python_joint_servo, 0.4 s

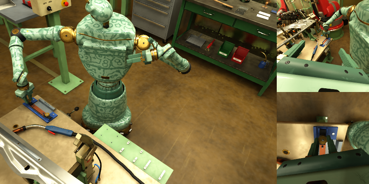R joints 38 87 -51 110 -125 78 110, 388 -477 722, -1 -1 -100, -95 31 0, 25. L joints 48 66 3 135 -67 74 -69, 363 166 1129, 10 -95 -29, -91 3 -41, 110. Torso joints 206. Base. Camera 1319 173 1824, -71 5 -70, -4 99 11
right.servo_j([0.660, 1.527, -0.886, 1.911, -2.177, 1.356, 1.922])
right.gripper.move(0.025)
left.servo_j([0.843, 1.158, 0.047, 2.359, -1.178, 1.294, -1.197])
left.gripper.move(0.110)
torso.move(0.206)
base.move(0.000, 0.000, 0.000)

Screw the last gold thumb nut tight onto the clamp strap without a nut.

right.servo_j([0.624, 1.534, -0.859, 1.913, -2.171, 1.331, 2.780])
right.gripper.move(0.000)
left.servo_j([0.843, 1.158, 0.047, 2.359, -1.178, 1.293, -1.196])
